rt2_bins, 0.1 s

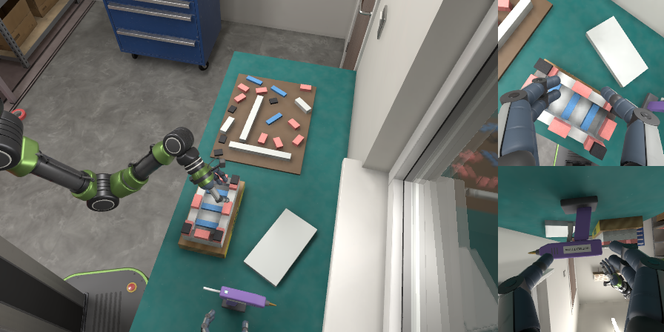R 614 -194 122, 31 85 -42, -94 34 0, 83, tips 0 -51 145, 12 49 147, -12 49 147. L 638 201 205, 50 -2 -87, 10 -99 8, 59, tips 0 38 145, 12 -38 146, -12 -38 146. Base. Camera 644 -411 1302, 7 53 -84, 99 -12 1

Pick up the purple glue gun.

0 128 128 125 128 128 128 86 128 128 128 128 128 128 128 128 128 128 128 126 128 128 128 134 128 128 128 128 128 128 128 128 128 128 128 128
